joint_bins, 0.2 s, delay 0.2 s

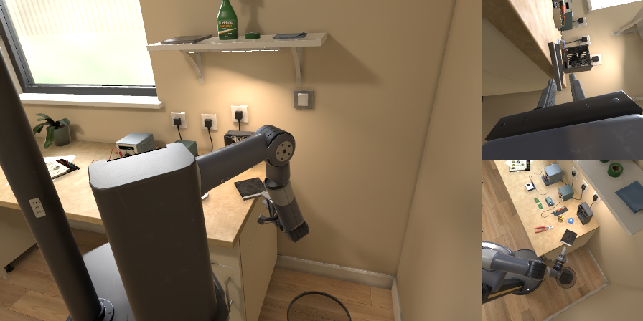R joints 85 93 68 97 85 -78, 323 -462 783, 100 -5 -4, 5 14 99, 28. Torso joints 551. Camera -569 36 1466, 81 -37 -45, -45 -89 -7

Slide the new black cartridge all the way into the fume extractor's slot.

128 129 128 130 129 129 66 128
